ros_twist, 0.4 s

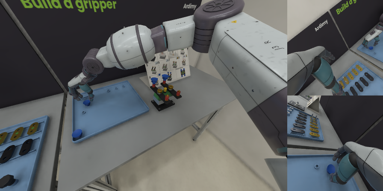R 717 203 66, 3 6 -100, 40 91 7, 50, tips 21 23 153, 34 93 155, 9 93 154. L 505 547 357, 0 0 -100, -100 0 0, 119, tips 21 14 152, 30 -130 154, 6 -130 154. Base. Head -15 42. Camera 237 -22 444, 72 -19 -67, -26 -97 0

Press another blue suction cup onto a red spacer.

right_twist: {linear: {x: -0.007, y: 0.002, z: -0.036}, angular: {x: 0.00, y: 0.00, z: 0.00}}
right_gripper: {position: 0.050}
right_thumb: {thumb_x: 0.000, thumb_y: 0.000, thumb_z: 0.000}
right_index: {index_x: 0.000, index_y: 0.000, index_z: 0.000}
right_middle: {middle_x: 0.000, middle_y: 0.000, middle_z: 0.000}
left_twist: {linear: {x: 0.000, y: 0.000, z: 0.000}, angular: {x: 0.00, y: 0.00, z: 0.00}}
left_gripper: {position: 0.119}
left_thumb: {thumb_x: 0.000, thumb_y: 0.000, thumb_z: 0.000}
left_index: {index_x: 0.000, index_y: 0.000, index_z: 0.000}
left_middle: {middle_x: 0.000, middle_y: 0.000, middle_z: 0.000}
cmd_vel: {linear: {x: 0.000, y: 0.000}, angular: {z: 0.000}}
head: {pan: 0.00, tilt: 0.00}
